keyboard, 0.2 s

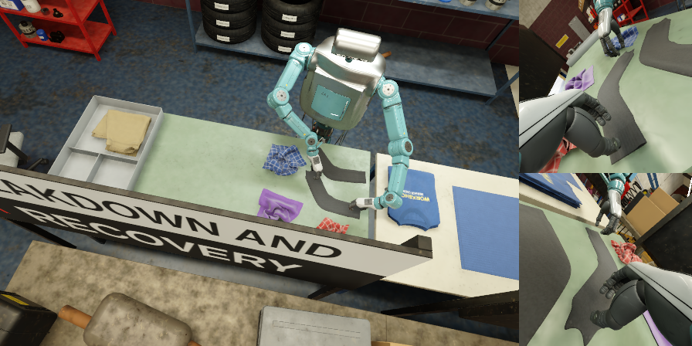R 392 1534 812, 1 100 -2, 32 -2 -95, 35, tips 15 22 124, 21 71 125, 4 73 125. L 610 1535 601, -4 100 0, 99 4 -15, 35, tips 15 -22 124, 21 -72 125, 4 -72 125. Base. Camera 1585, 4 89 46, 100 -5 0

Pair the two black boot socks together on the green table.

R> d2 f9 s2 x1 L> f9 s1 e1 x2
